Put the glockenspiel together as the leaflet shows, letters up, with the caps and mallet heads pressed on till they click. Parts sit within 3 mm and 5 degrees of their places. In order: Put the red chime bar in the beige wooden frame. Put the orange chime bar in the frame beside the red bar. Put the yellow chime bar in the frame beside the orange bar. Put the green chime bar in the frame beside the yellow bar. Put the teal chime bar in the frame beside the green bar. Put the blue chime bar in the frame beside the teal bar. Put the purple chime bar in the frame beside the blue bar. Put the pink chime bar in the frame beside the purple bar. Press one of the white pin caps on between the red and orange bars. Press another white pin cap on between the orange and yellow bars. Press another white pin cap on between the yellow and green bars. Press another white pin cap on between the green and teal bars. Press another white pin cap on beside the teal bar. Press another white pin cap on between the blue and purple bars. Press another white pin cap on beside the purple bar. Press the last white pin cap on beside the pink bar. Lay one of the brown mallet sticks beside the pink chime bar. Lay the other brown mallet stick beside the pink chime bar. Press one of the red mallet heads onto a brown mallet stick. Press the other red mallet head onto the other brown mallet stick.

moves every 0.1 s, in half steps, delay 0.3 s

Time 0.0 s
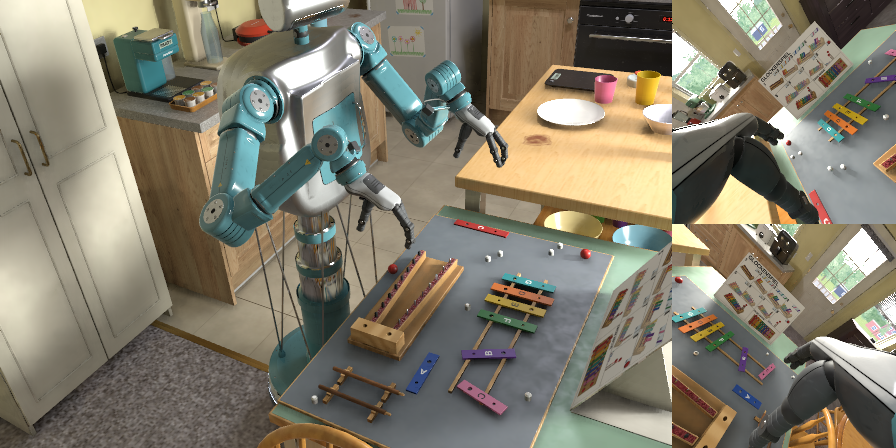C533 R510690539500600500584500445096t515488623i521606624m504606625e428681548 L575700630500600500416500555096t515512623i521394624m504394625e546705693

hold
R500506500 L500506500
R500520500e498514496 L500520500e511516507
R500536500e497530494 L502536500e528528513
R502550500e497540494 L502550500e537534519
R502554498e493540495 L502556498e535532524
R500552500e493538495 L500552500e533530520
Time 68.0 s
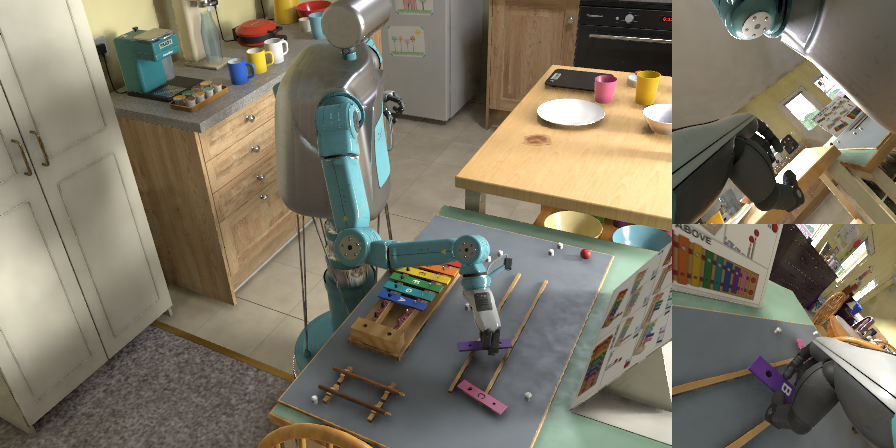C533 R562763527500600500509499400011t518528607i518564608m506544567e495727581 L536728760550564442458577549019t516477606i517429608m507456574e445702768

R448484537500422500500
R446486537500422500500m500501499
R447486539502420500500
R446486537502420500500
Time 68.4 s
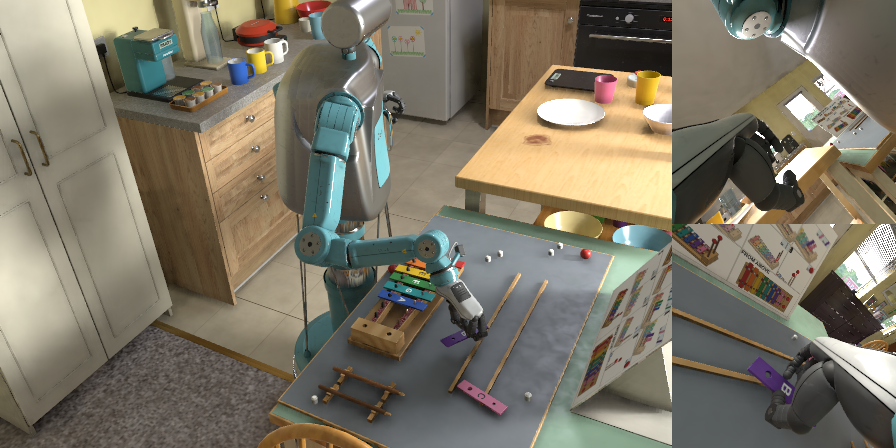C533 R551760534500600500558500419011t518528607i518564608m507544563e471723578 L536728760550564442458577549019t516477606i517429608m507456574e445702768

R446484537502422500500
R446486537502422500500e451446494
R446486537502422500500e466460498
R446486535502422500500e478472499
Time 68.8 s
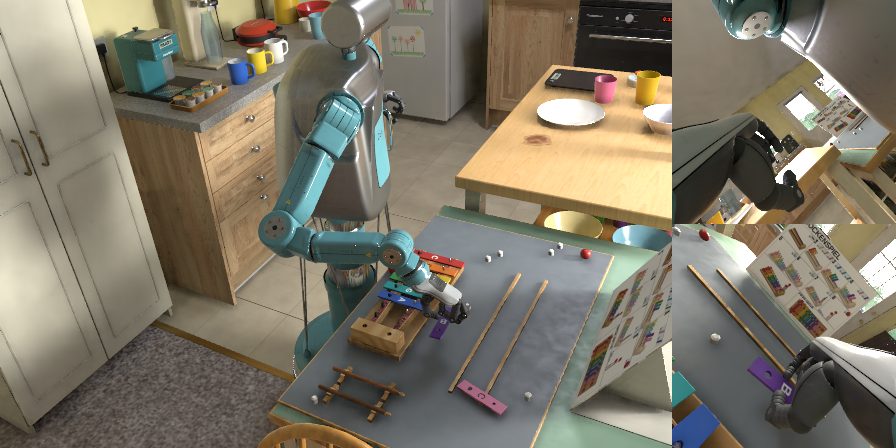C533 R540757542500600499594500465011t518528607i518564608m506545563e451711576 L536728760550564442458577549019t516477606i517429608m507456574e445702768

R446486535502422500500
R446486537502420500500
R446486537502420500500
R448486535500424502500
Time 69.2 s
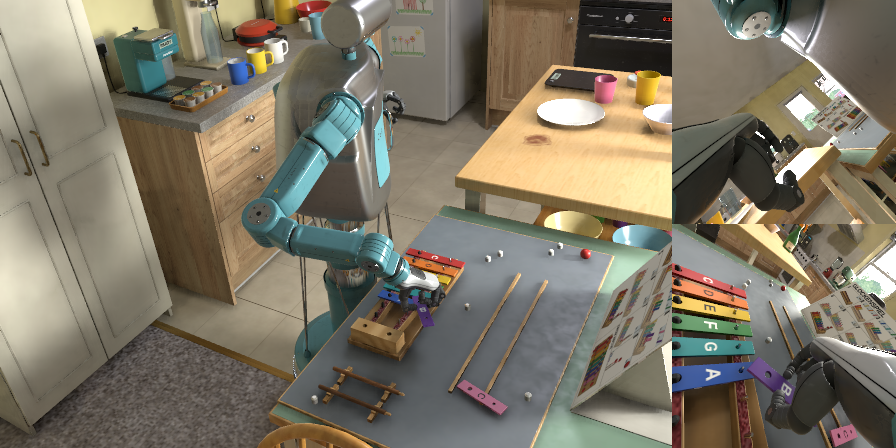C533 R528753550500600499598500522011t518528607i518564608m506545563e443702576 L536728760550564442458577549019t516477606i517429608m507456574e445702768

R455490530500434502500
R465496525502448502500
R476512515502466502500e510516501
R487526508500480502500
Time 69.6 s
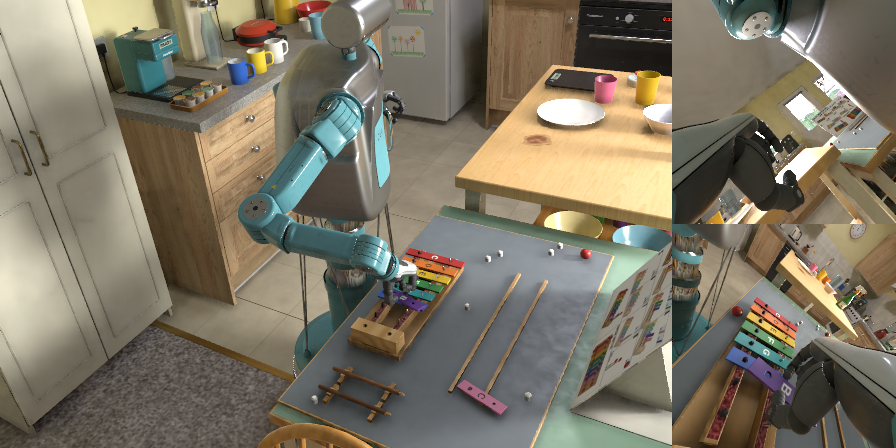C533 R517750558500600499570500571012t518528607i518564608m506545563e442698574 L536728760550564442458577549019t516477606i517429608m507456574e445702768

R494526503500492500500
R498520500
R500512500t499507496
hold
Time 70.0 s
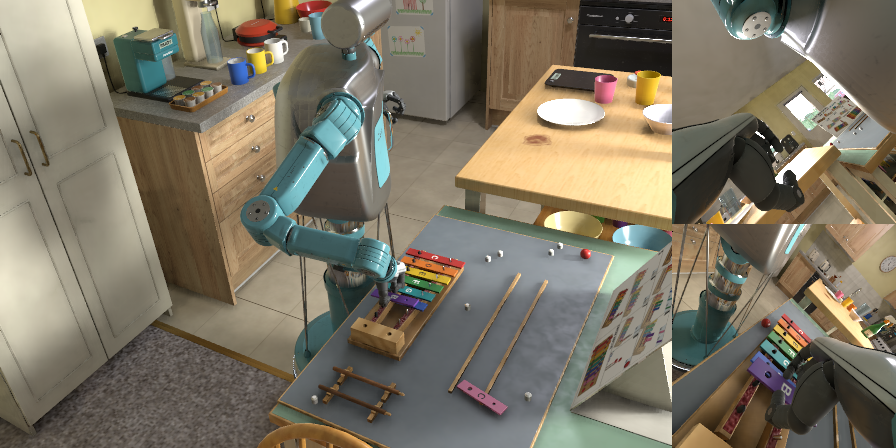C533 R513754561500600500552500585012t518528607i518564608m506545563e443699574 L536728760550564442458577549019t516477606i517429608m507456574e445702768

hold
hold
R502504500505500505500
R502510498507498511500
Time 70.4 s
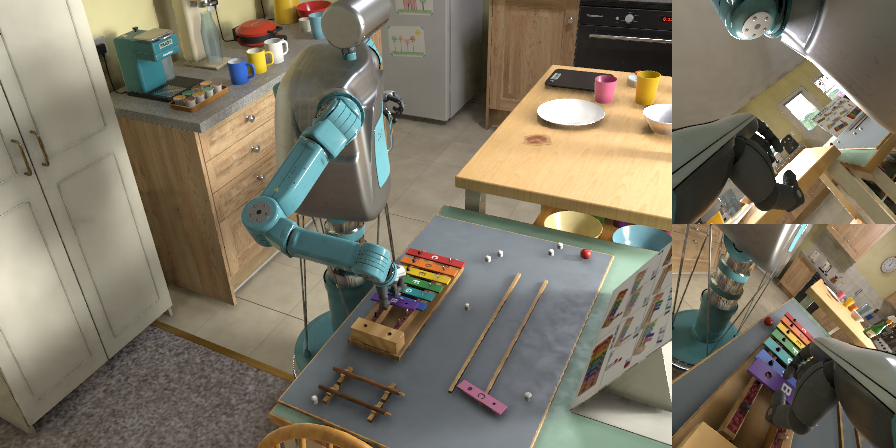C533 R512756561500600500552500585011t517528607i517564608m506545563e443700574 L536728760550564442458576549019t516477606i517429608m507456574e445702768

R502510498505498511500
R500506500503498508500
R500506500
R500506500
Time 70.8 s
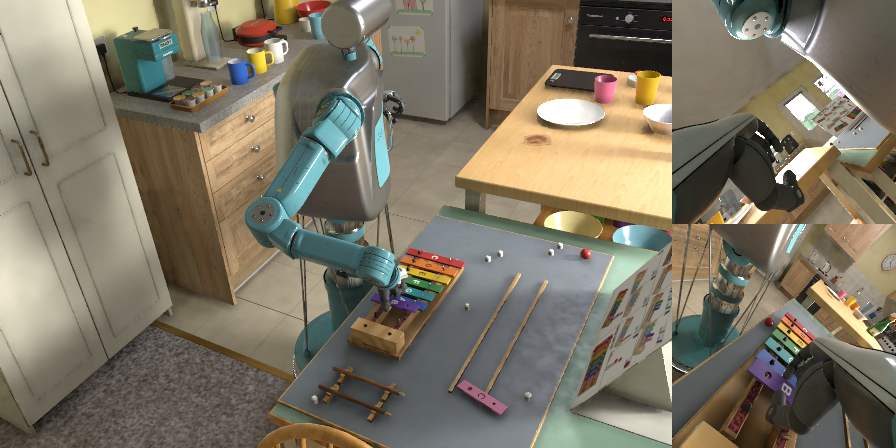C533 R513757561495600503552500586011t517528607i517564608m506545563e445700572 L536728760550564442458576549019t516477606i517429608m507456574e445702768

R500508500
R500510500
R500512500
R500510500
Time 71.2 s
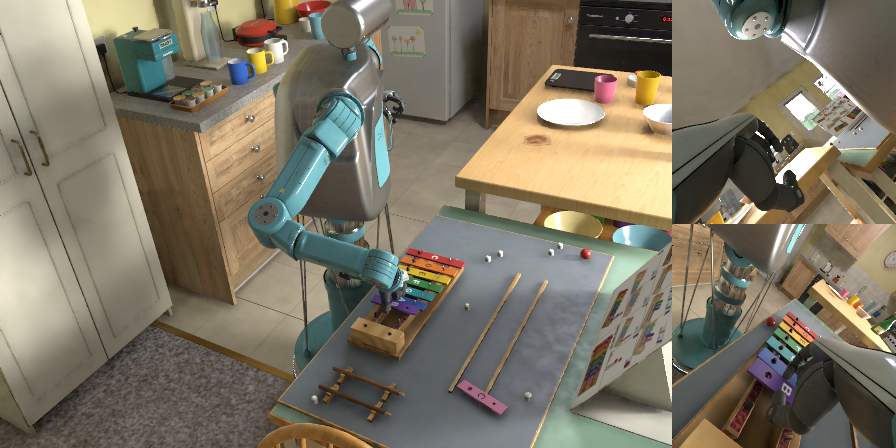C533 R512758561493600504551500586011t517528607i517564608m506545563e447699571 L536728760550564442458577549019t516477606i517429608m507456574e445702768

R500506500
hold
hold
hold
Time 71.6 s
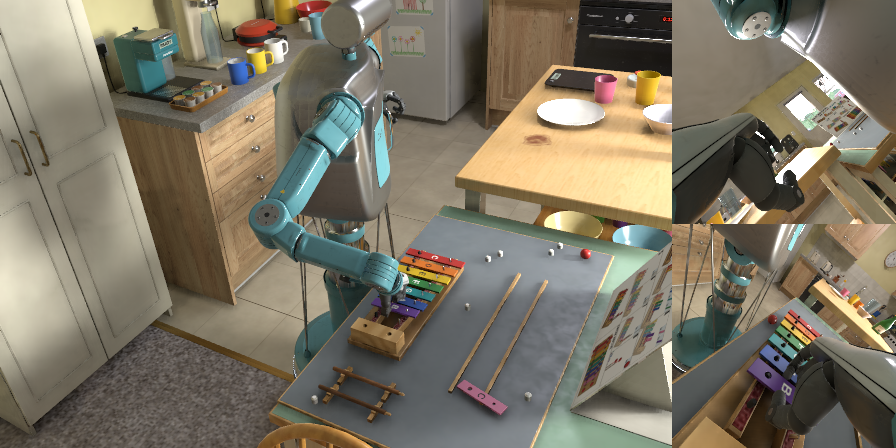C533 R513761561493600504551500586011t517528607i517564608m506545563e447700571 L536728760550564442458577549019t516477606i517429608m507456574e445702768

R500504500t500503498i501496498
R500506500t501500500i500499500
Rt500499500i500501500
R500498500t500498500i500502500
R500488500t499497500i500503500
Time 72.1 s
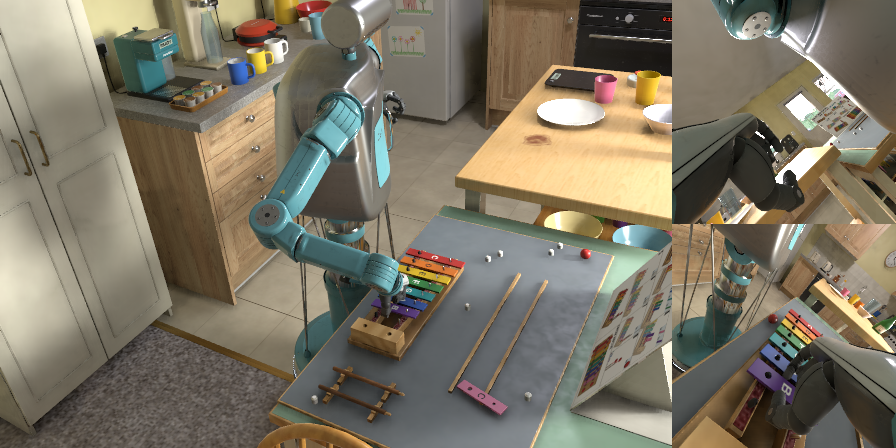C533 R512761561493600504551500586012t518528607i518564608m506545563e447700571 L536728760550564442458577549019t516477606i517429608m507456574e445702768

R500476500t499495500i499506499m500499505
R500464500m500499506
R500456500m500500506
R500462500i500501500m500500506
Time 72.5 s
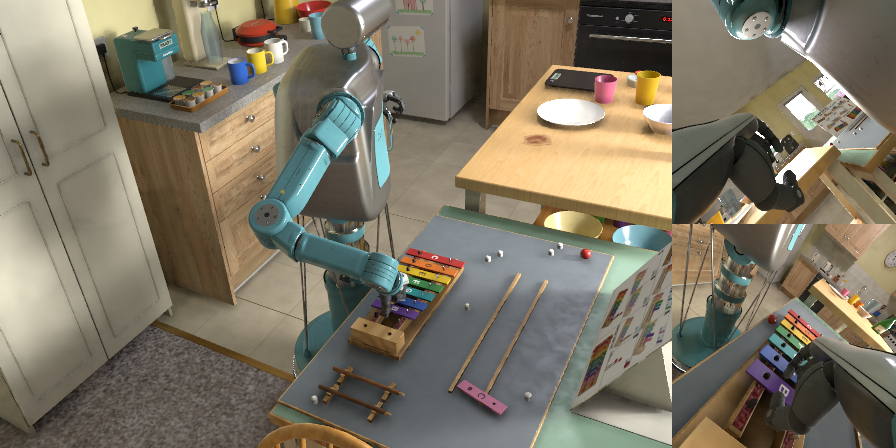C533 R513760561493600504551500586015t517525607i517567608m506545563e447700571 L536728760550564442458577549019t516477606i517429608m507456574e445702768

R500474500t500500499m500500505
R500488500m500500504
hold
hold
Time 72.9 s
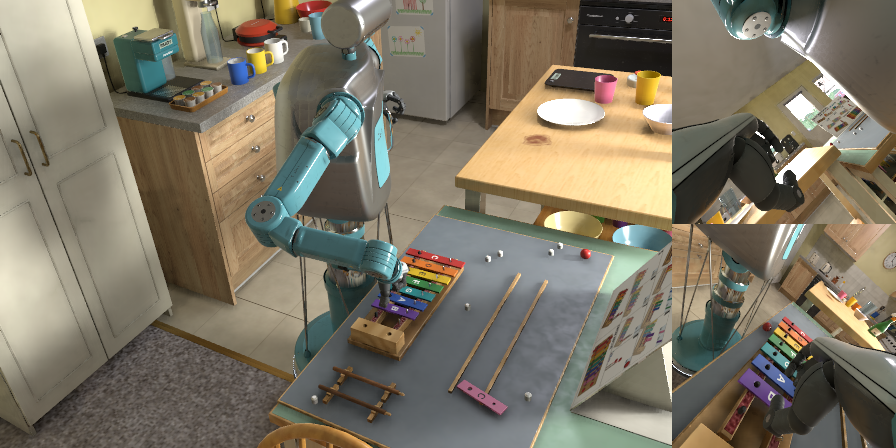C533 R512752561493600504551500586020t517522607i517571607m506544571e446698571 L536728760550564442458577549019t516477606i517429608m507456574e445702768

B500499501
B498491507
B495478518
B492464529
B491453538
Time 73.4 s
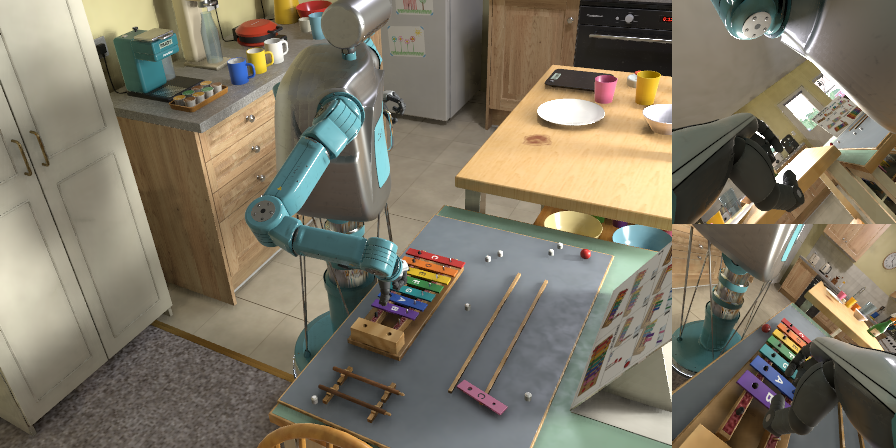C533 R513751561493600504551500586020t517522606i517571607m506544574e446698571 L535728760550564442458577549019t516477606i517429608m507456574e445702768

B490447543
B490447543
B491452539
B492462531
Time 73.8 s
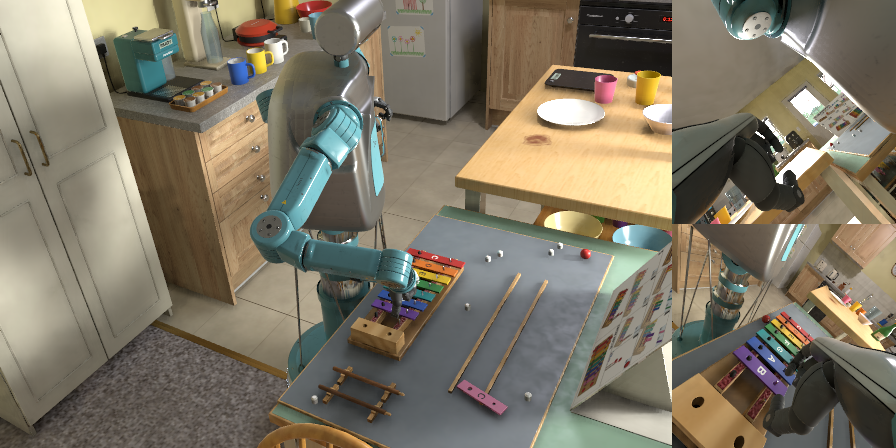C533 R519751548493600503542500591020t517522606i517571607m506544574e451698554 L522728748555564447454577545019t516477606i517429608m507456574e433702750

B495475520
B498490508
hold
hold
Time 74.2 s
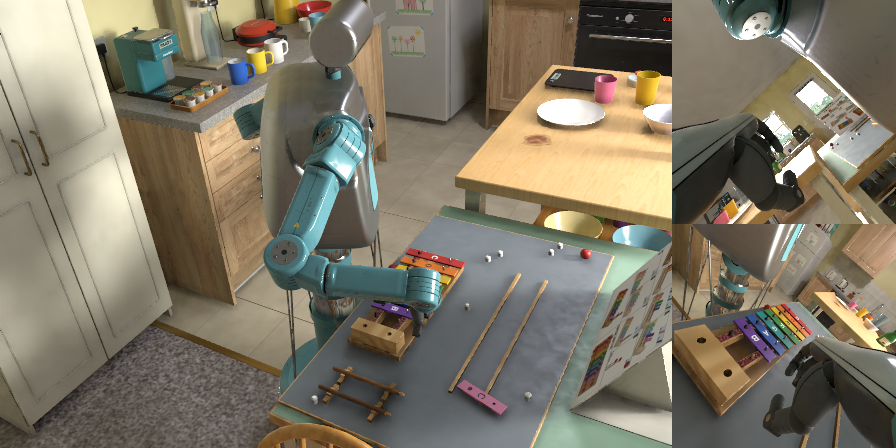C533 R527751533492600503532500595020t517522606i517571607m506544574e460698531 L508728732561564454449576539019t516477606i517429608m507456574e419702723

hold
hold
hold
hold
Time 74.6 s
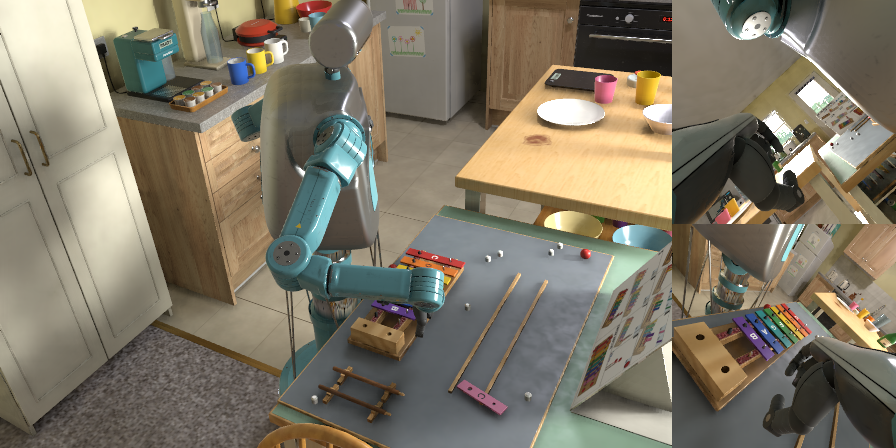C533 R528751533492600502531500595020t517522606i517571607m506544574e461698528 L508728733561564454449577539019t516477606i517429608m507456574e418702720

R507502489500504500500
R517504472500510498500
R534508447499520496500
R549512425498530496500
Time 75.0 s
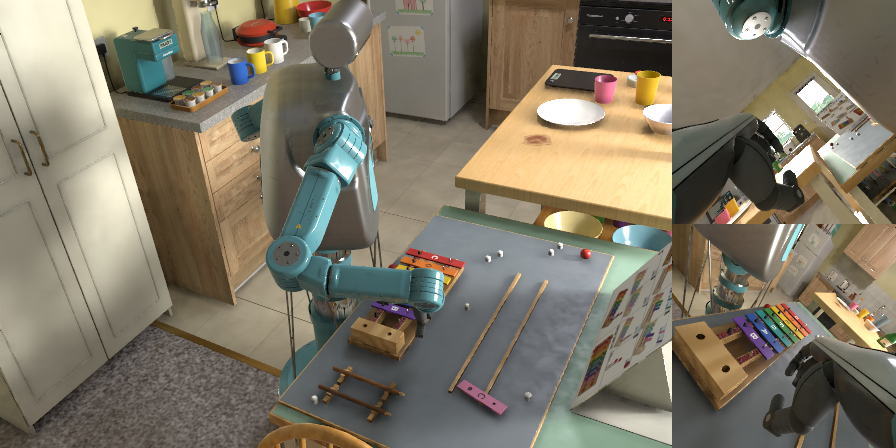C533 R528751533492600502532500595020t517522606i517571607m506544574e461698528 L508728732561564454449577539019t516477606i517429608m507456574e418702720

R562516405495538495500
R569518396495544495500
R566518401495542495500
R556514414493536495500e554488483
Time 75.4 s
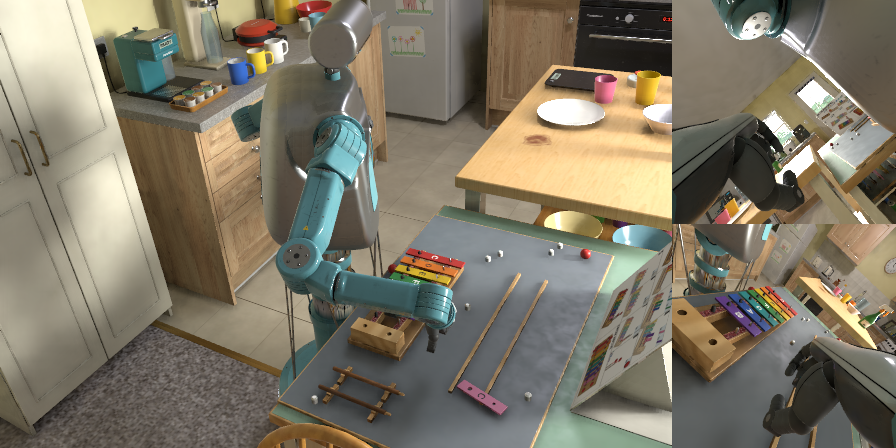C533 R536753520495600503548500588020t517522606i517571607m506544574e466698526 L508728732561564454449577539019t516477606i517429608m507456574e418702720

R540510436493524495500
R525506460496516497500
R512504482
hold
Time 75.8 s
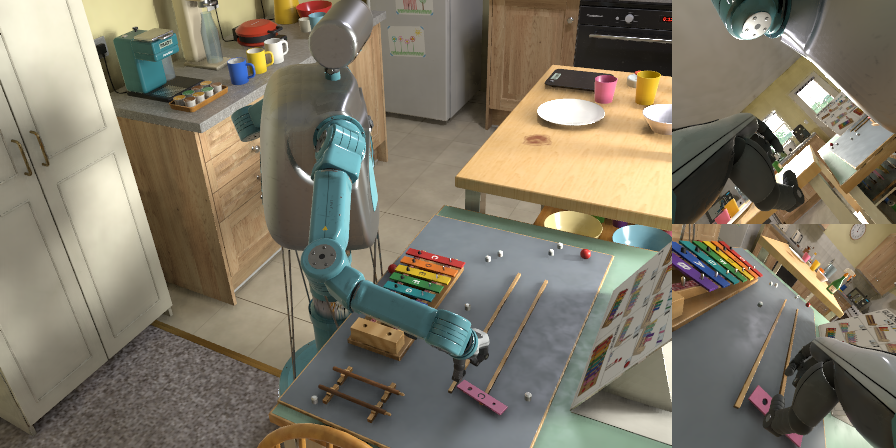C533 R550756500499600501570500571020t517522606i517571607m506544574e479697522 L508728732561564454449577539019t516477606i517429608m507456574e418702720

hold
R500500500
hold
R500510500
R500522500
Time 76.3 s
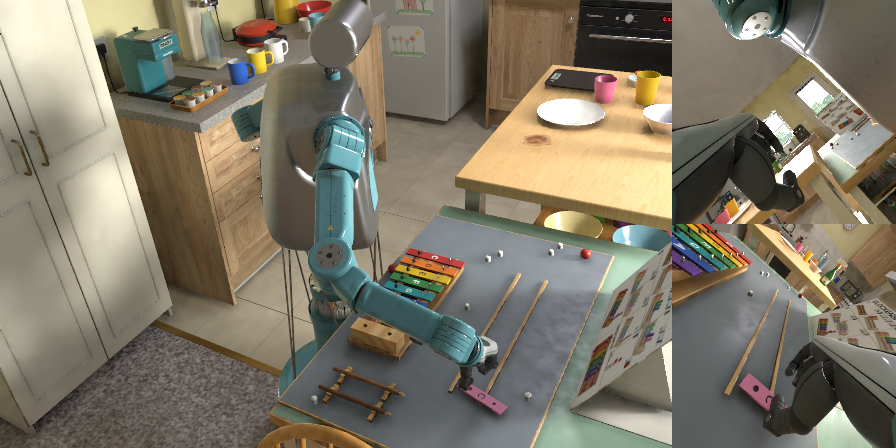C533 R552757497500600500574500568020t517522606i517571607m506544574e483697522 L508728732561564454449577539019t516477606i517429608m507456574e418702720

R500536500
R500544500
R502542500
R500536500
